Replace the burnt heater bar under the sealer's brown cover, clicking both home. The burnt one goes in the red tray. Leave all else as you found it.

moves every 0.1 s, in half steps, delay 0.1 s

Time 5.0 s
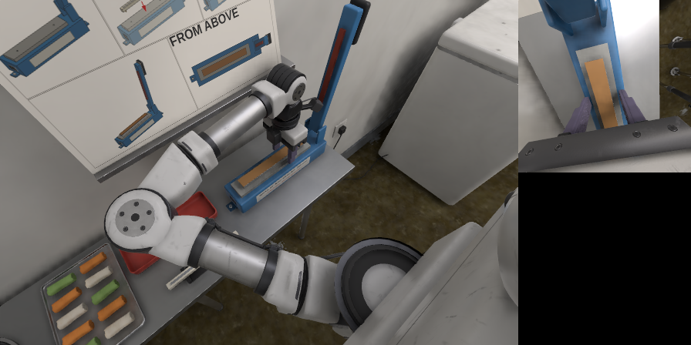C558 R504639353500600500564500424050e448587283

hold
R500500500500500500460
R500500500500500500460
R500500500500500500460
hold
R500500500500500500460
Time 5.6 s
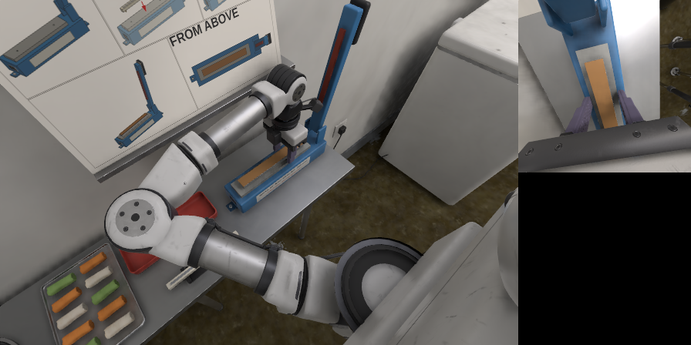C558 R504639353500600500564500424039e448587283

R500500500500500500468
hold
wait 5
R500492500
R500482498
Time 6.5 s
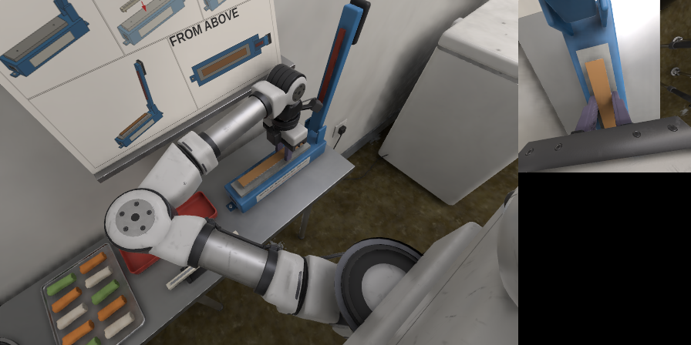C558 R504639354500600500564500424025e448587283

R502466496
R506460494
R522466474
R541480453
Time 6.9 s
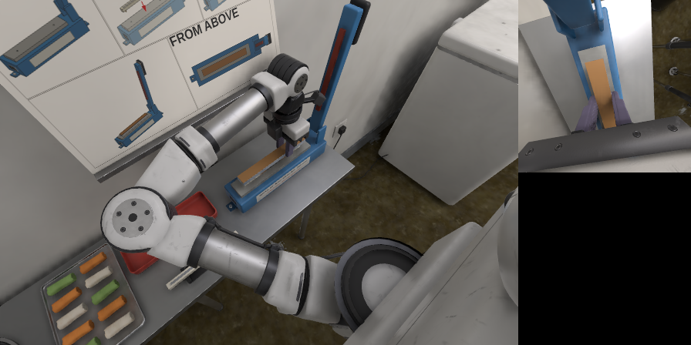C558 R506632352500600500564500424025e448584282

R552500438
R556518436
R546546447
R531570462
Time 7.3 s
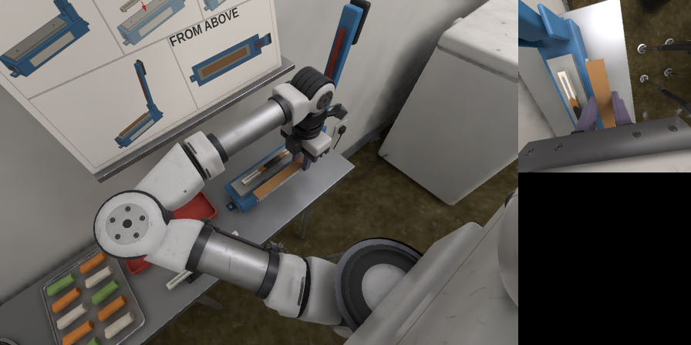C558 R516634340500600500564500423025e448582280

R517580481
R508574493
R502560498
R500548500
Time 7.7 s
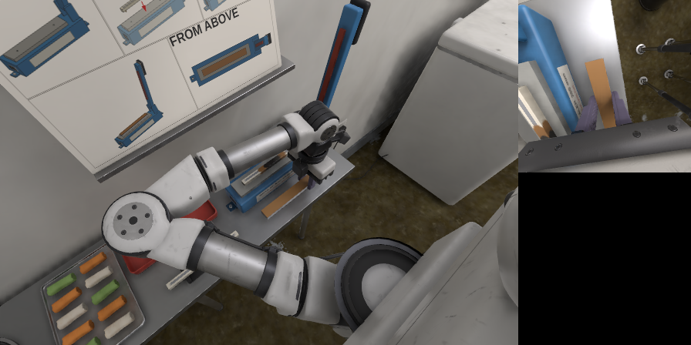C558 R520650336500600500564500424025e447587281

R500532500
R500520500500500500517
hold
R500504500
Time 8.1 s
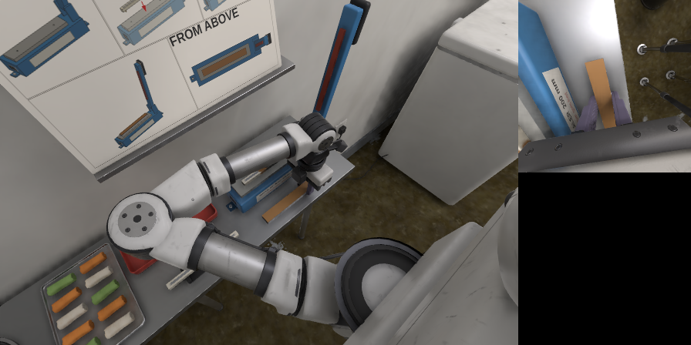C558 R519656336500600500564500424025e447590282

hold
hold
R500498500
hold
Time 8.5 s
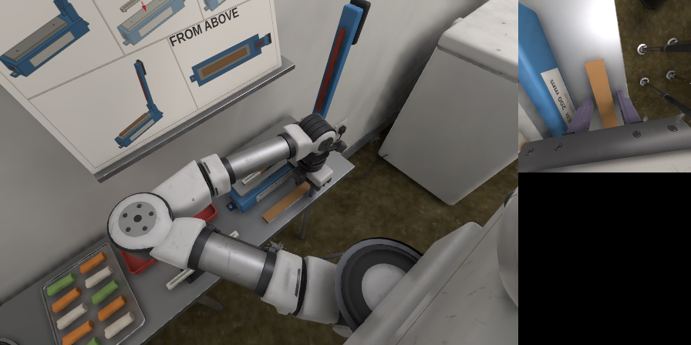C558 R519657336500600500564500424042e447591282

hold
hold
R500482500
R500462500
R498444500
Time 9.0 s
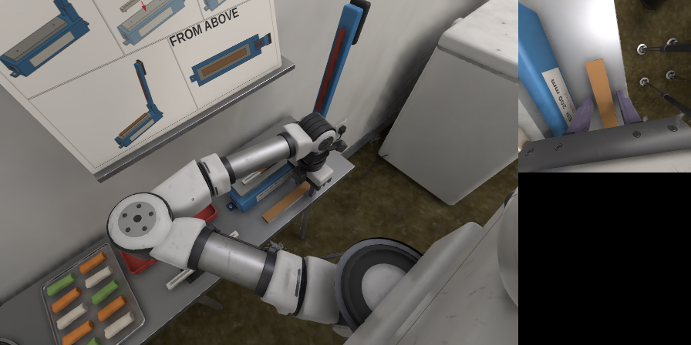C558 R519655336500600500564500424042e447590282

R496434502
R489424511e503476492
R480422524
R463440543
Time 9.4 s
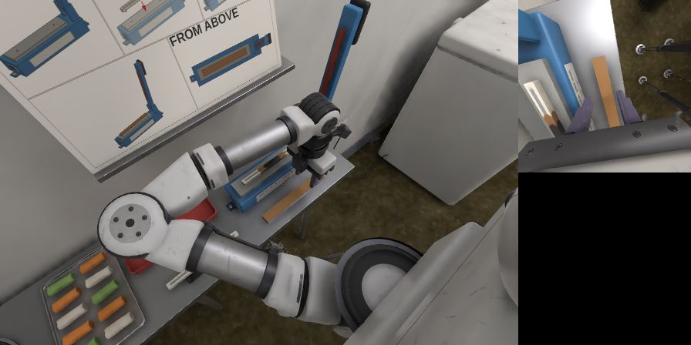C558 R519641337500600500564500424042e448584280

R450466560
R446490564
R450508556
R467524539
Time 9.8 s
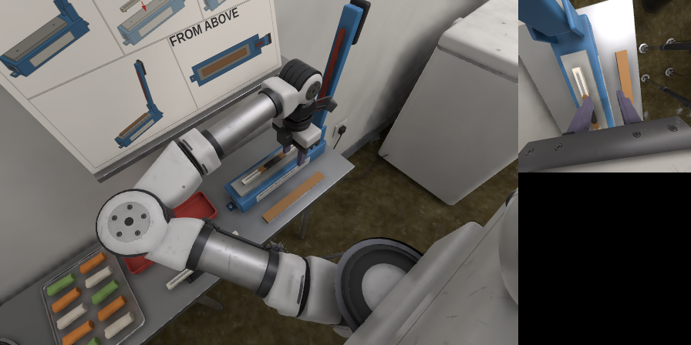C558 R509632348501600499564499424042e448583281

R483534521
R495532508
R498522502
R500510500
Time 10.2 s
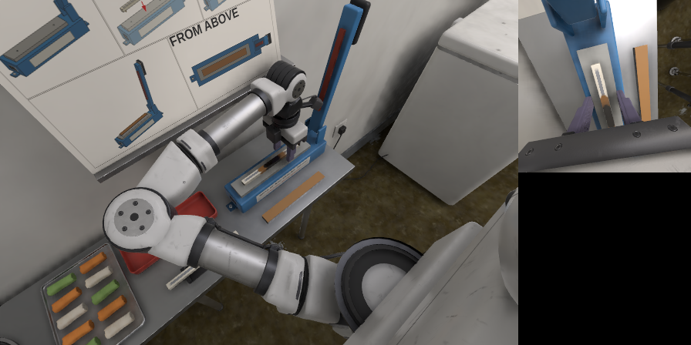C558 R504638353500600499564499424042e448586283

R500504500
hold
R500500500500502500460
R500500500500502500460
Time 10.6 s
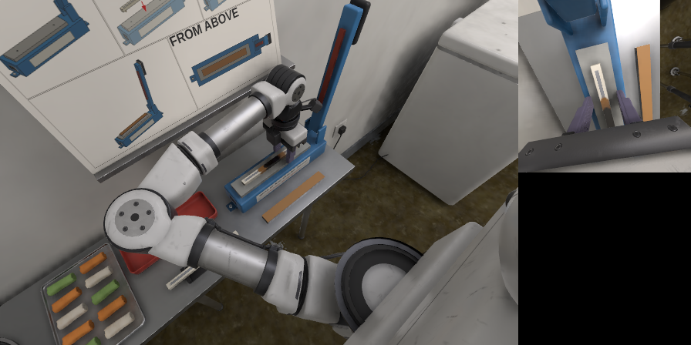C558 R504640353500600500564500423042e448587283

R500500500500500500460
hold
hold
R500500500500500500473
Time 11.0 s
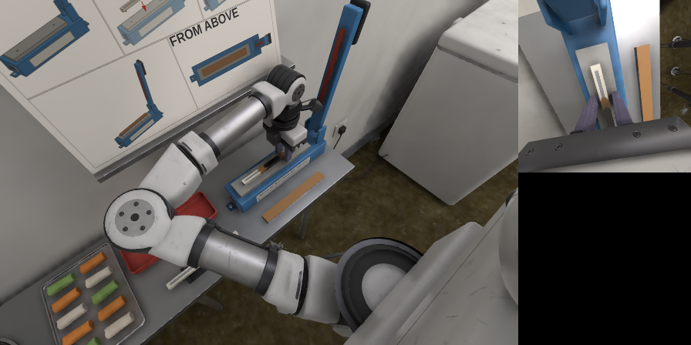C558 R504640353500600500564500423020e448587283

hold
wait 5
R500490500
R498480498
R492466495
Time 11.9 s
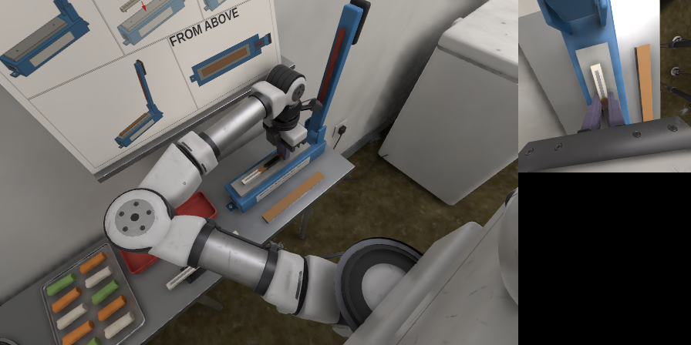C558 R504639354500600500564500423013e448587283

R481462489
R458470475504500504500
R437482458509500507500
R418492448511500509500
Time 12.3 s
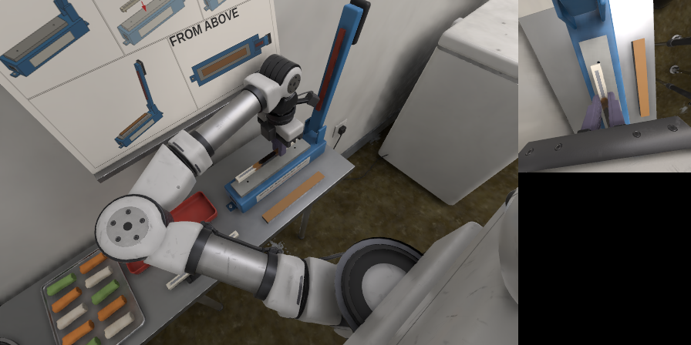C558 R500632351499600501564501423013e447584277

R410498444511500509500
R408500443511500511500
R408500443513500511500
R408498443513500511500e508536387
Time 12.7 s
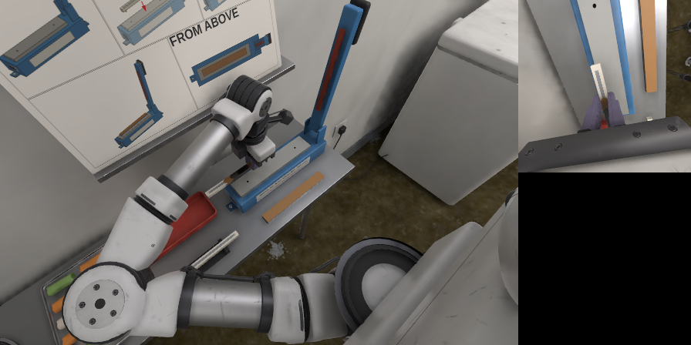C558 R481631339492599510563512424013e444587254

R406500443511500511500
R406500443511500511500
R408498443511500509500
R410504444513500509500
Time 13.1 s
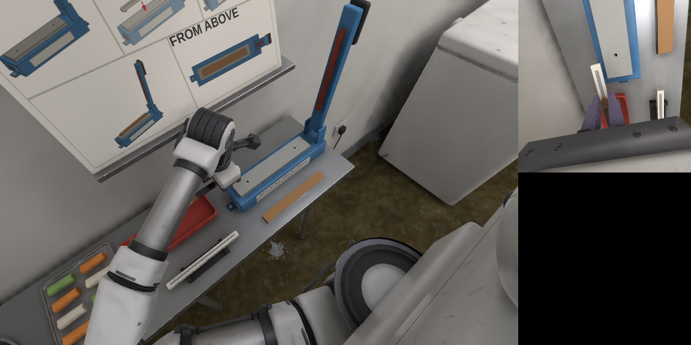C558 R461631327485597519562524425013e447595230

R416512450513500511500
R435528461513498511500
R456540475511498511500
R477542488507500508500
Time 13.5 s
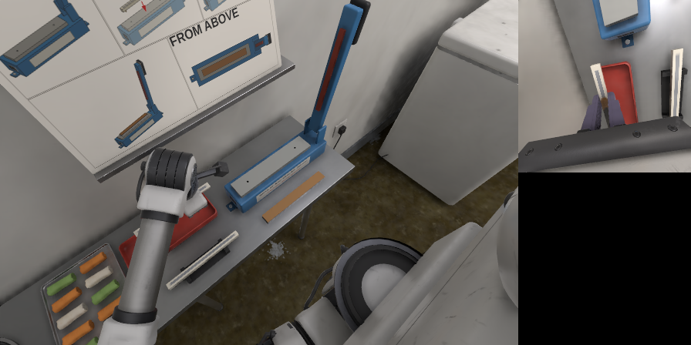C558 R443634316478594527560535428013e454605212

R492536497
R498522498
hold
hold
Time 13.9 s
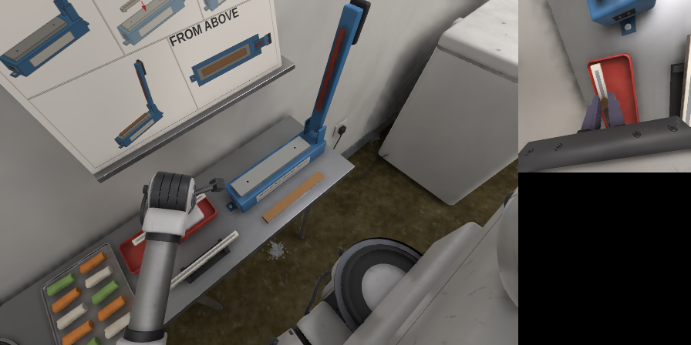C558 R440642314475592530559539429013e457610208

hold
R494508496
R485518491
R481530487
R483538489
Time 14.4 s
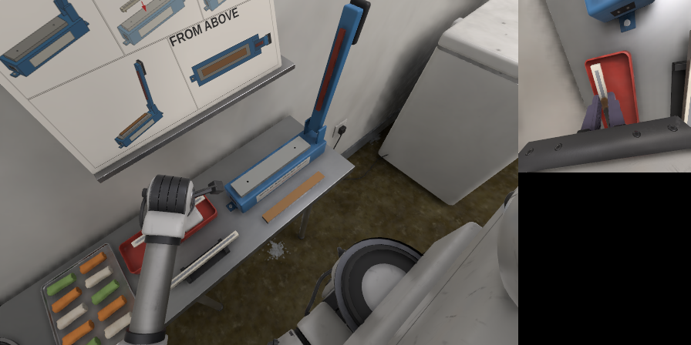C558 R439644313475592530559539429013e457612207

R489538493
R496532498500502500500
R500524498
R500516498500500500515
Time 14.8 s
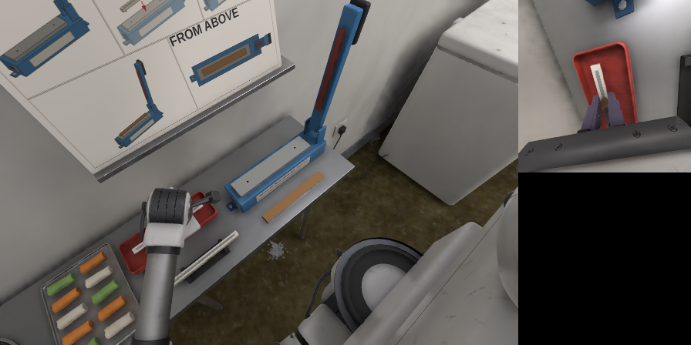C558 R436651311475592530558539429013e459616205

R500508500
hold
hold
hold
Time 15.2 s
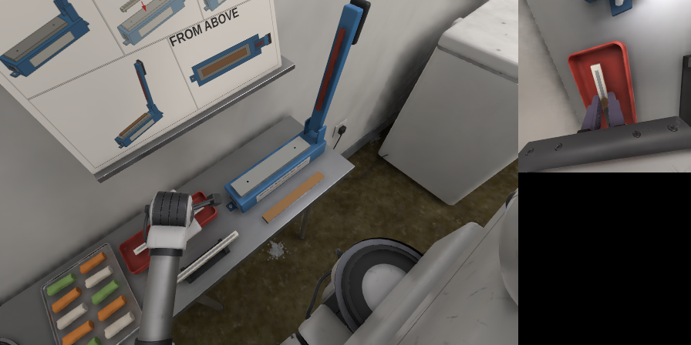C558 R436653311475592530558539429017e460617205

hold
hold
hold
R500484500
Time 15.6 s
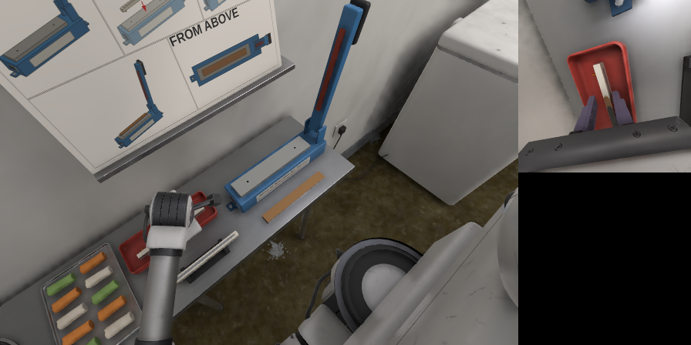C558 R436654311475592530558539429028e460617205

R502468498498500498500e494486504
R511456491491500493500e489470511
R523454480483500487506e485456517
R548468464481500485500
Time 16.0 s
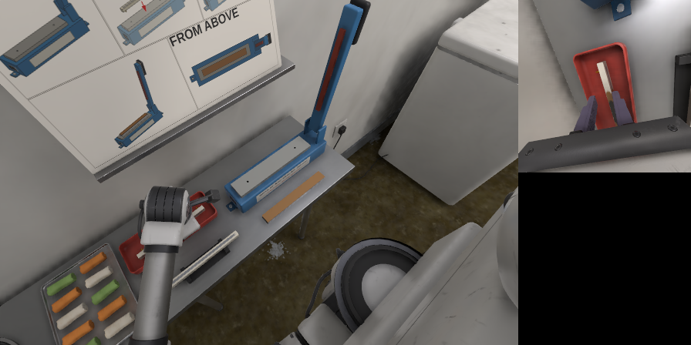C558 R437648311477593528559536428028e459614206

R569486451481500485500
R576498446481498485500
R572502449481498483500
R563506455481500483500
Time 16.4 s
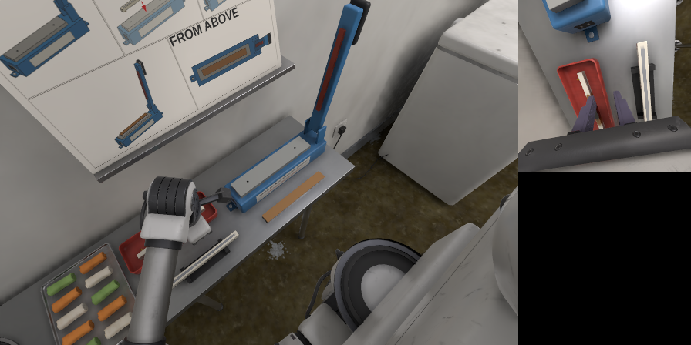C558 R450643302487598515562519424034e459607205

R553506462481500483500e506468494
R538510473485500487500e506460498
R525510482489500493500e506466496
Re504484496
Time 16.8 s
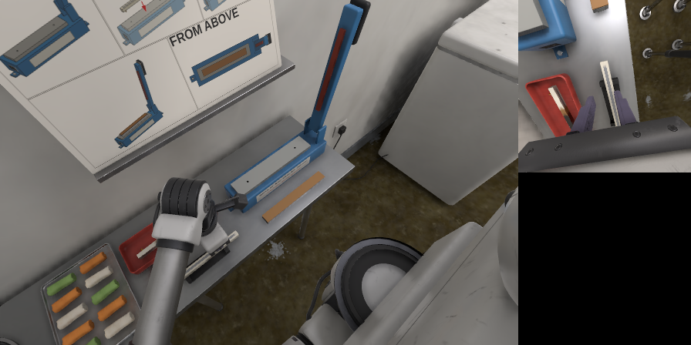C558 R461644294498600502564503423034e461601203

R504502498
R500500500500500498500
hold
hold
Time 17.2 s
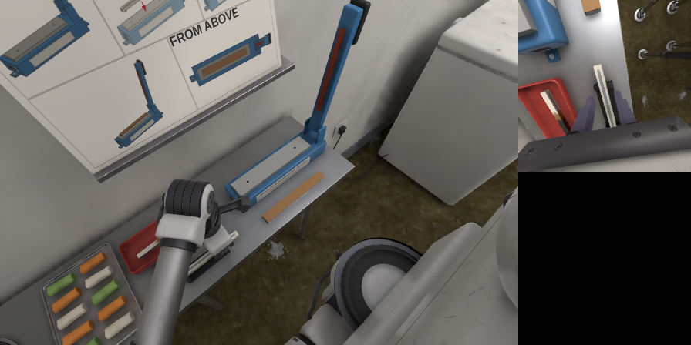C558 R463645293500600500564500423034e461599203

R498516498
R496532494
R496532496
R498524500
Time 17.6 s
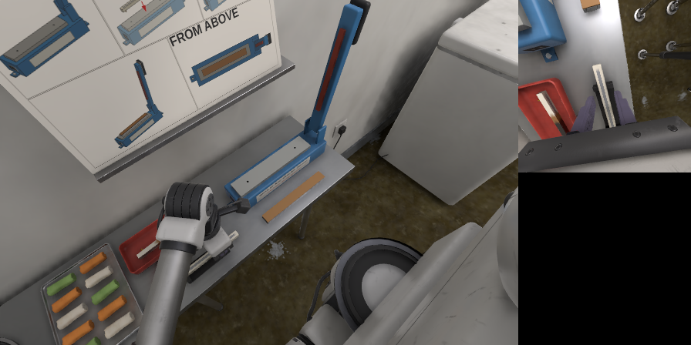C558 R462649292500600500564500423034e462600202

R500512500
hold
hold
R500500500500500500466
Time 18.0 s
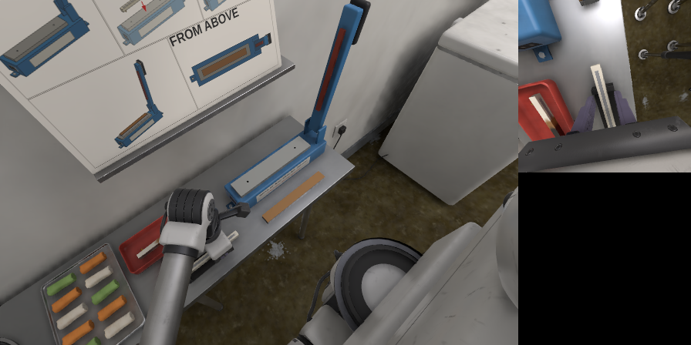C558 R462652292500600500564500423034e462602202

hold
hold
hold
hold
hold
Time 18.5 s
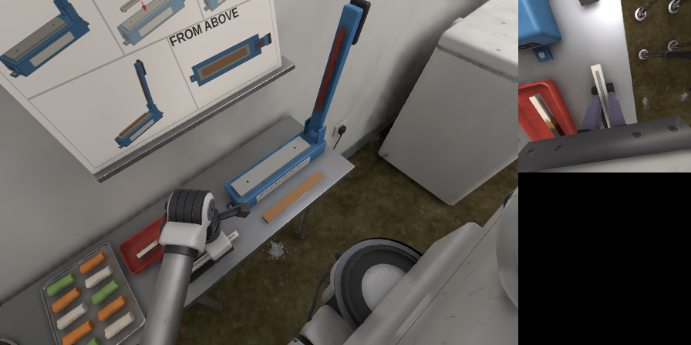C558 R462652292500600500564500423013e462602202

hold
hold
R500484500
R500464502
R505446508
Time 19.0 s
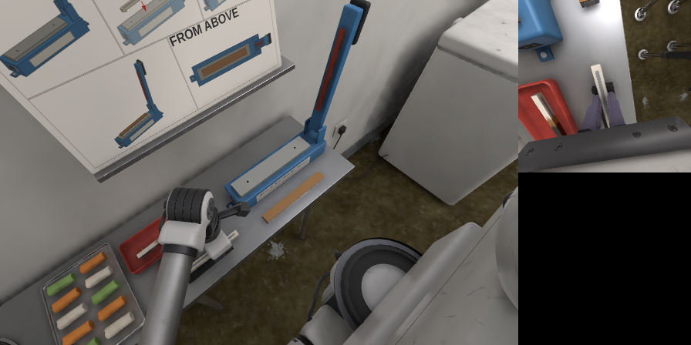C558 R462650292500600500564500423013e462602202

R511436517
R527436540
R543442563
R554460578
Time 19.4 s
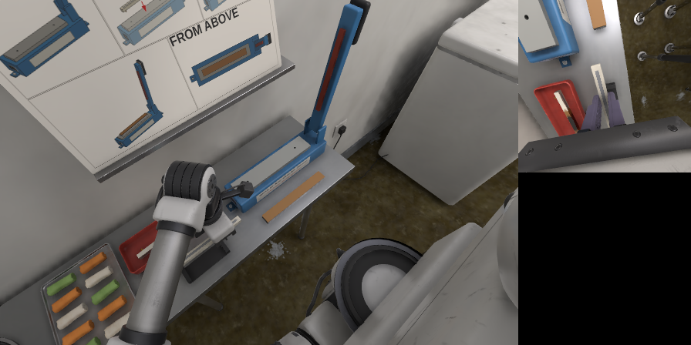C558 R466636298500600500564500423013e459594207

R560476586
R563490590
R563498592
R563500592
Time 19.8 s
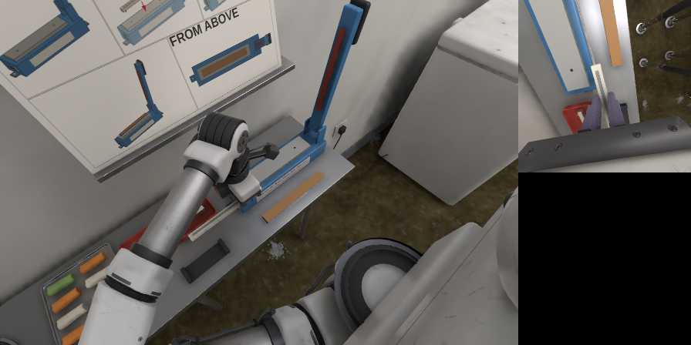C558 R479632317500600500564500423013e450583228

R561500594
R563500594
R561500592
R556500584e503510618
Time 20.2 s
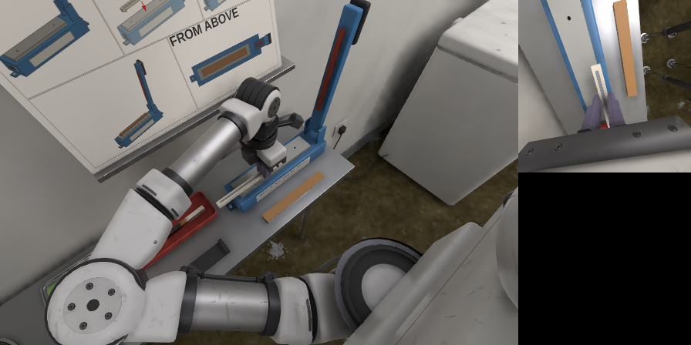C558 R493632337500600500564500423013e447577255

R550504575e504522604
R538512557e508518580
R529516542
R518516525
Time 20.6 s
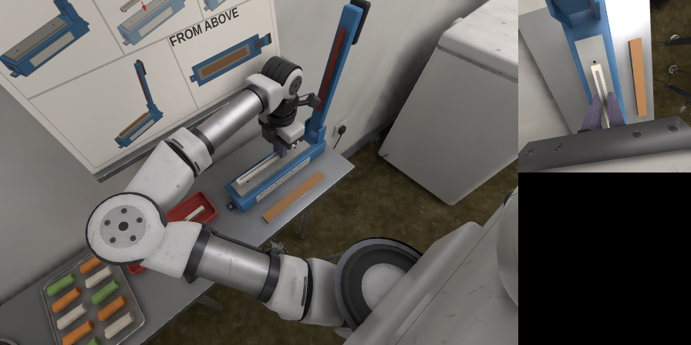C558 R503633351500600500564500423013e449578277

R507516512
hold
hold
R500500500
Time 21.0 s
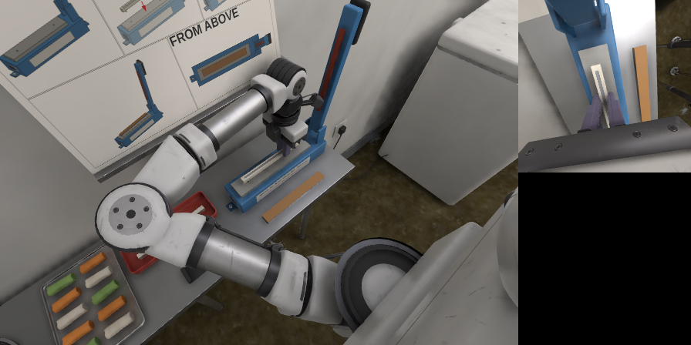C558 R504636354500600500564500423013e449580281

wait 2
R500502500
R500504500
R500506500500498500500
R500508500
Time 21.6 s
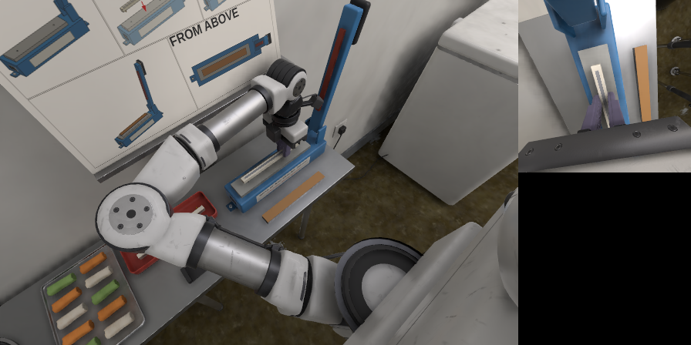C558 R504636354500600500564500423013e449580281

R500510500
R500512500
R500512500
R500510500
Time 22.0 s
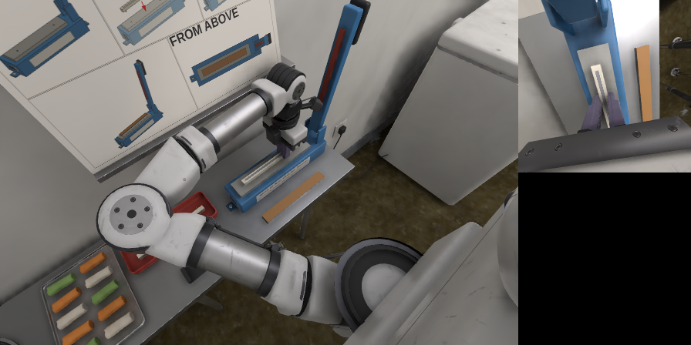C558 R504639354500600500565500424013e449581281

R500508500
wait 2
R500512500
R500518500
R500522500
R500524500
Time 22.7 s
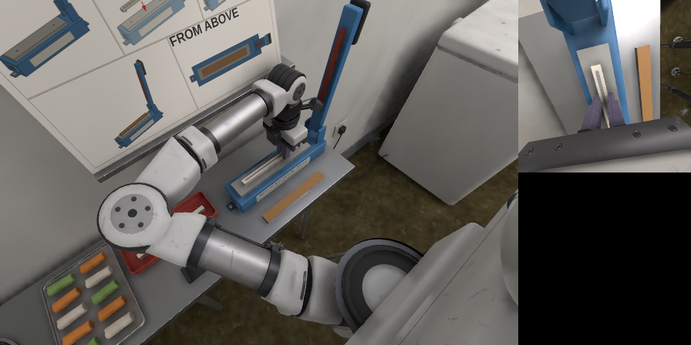C558 R504639354500600500565500424013e449581282

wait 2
R500518500
R500510500
R500504500
R500498500
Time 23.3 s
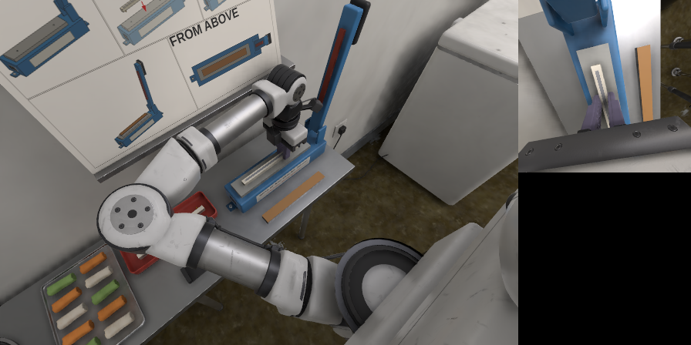C558 R504639354500600501565501424013e449581281

R500496500
hold
hold
R500496500498500500531
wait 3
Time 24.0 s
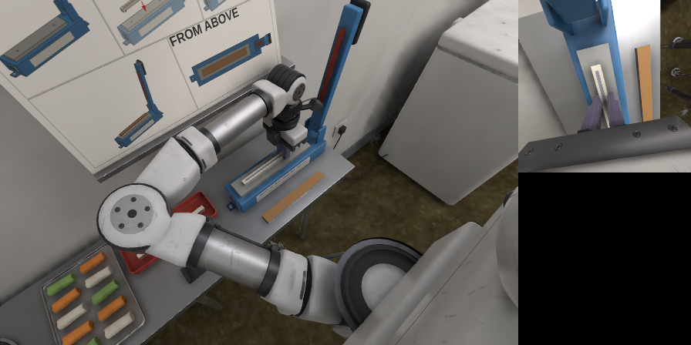C558 R504639354500600500565500424015e449581281

hold
hold
R500492500
R500476498
